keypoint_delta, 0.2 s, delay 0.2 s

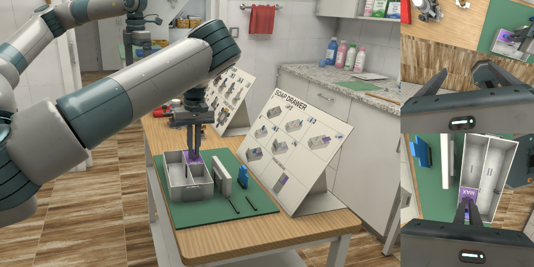R -16 487 965, 0 100 0, -98 0 -21, 11. L -221 262 1138, 0 100 0, 60 0 -80, 128. Camera 565, 1 39 92, 100 -1 0

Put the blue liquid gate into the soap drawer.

R500499500518501504481501497 L500500500500500500500500500
